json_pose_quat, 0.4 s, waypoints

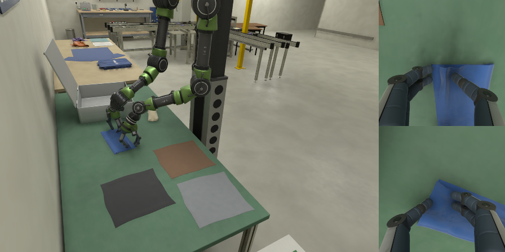R 478 -116 21, 0 0 -100, -56 83 0, 34, tips 0 -26 146, 12 25 147, -12 25 146. L 437 91 22, 0 0 -100, 100 -2 0, 34, tips 0 26 145, 12 -25 146, -12 -25 147. Base. Camera 687 1210 817, -42 -75 -51, -88 47 4
{"right": {"position": [0.478, -0.116, 0.021], "rotation": [0.000, 0.292, -0.956, 0.000], "gripper": 0.034, "thumb": [0.000, -0.026, 0.146], "index": [0.012, 0.025, 0.147], "middle": [-0.012, 0.025, 0.146]}, "left": {"position": [0.437, 0.091, 0.022], "rotation": [0.000, -0.715, -0.699, 0.000], "gripper": 0.034, "thumb": [0.000, 0.026, 0.145], "index": [0.012, -0.025, 0.146], "middle": [-0.012, -0.025, 0.147]}, "base": [0.000, 0.000, 0.000]}

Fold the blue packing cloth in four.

{"right": {"position": [0.489, -0.135, 0.071], "gripper": 0.035, "thumb": [0.000, -0.027, 0.146], "index": [0.012, 0.026, 0.147], "middle": [-0.012, 0.026, 0.147]}, "left": {"position": [0.431, 0.099, 0.071], "gripper": 0.035, "thumb": [0.000, 0.027, 0.145]}, "base": [0.000, 0.001, 0.000]}
